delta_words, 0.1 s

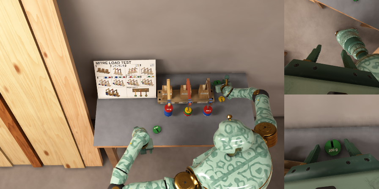R 463 1933 1159, -19 62 76, 97 -1 24, 78. L -67 1648 548, 3 100 -6, 99 -2 12, 66. Base. Camera 1961, -4 87 49, 100 5 0

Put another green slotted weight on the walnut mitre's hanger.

R left 1 down 9 away 3 tipaway 0 L near 1 B500500500
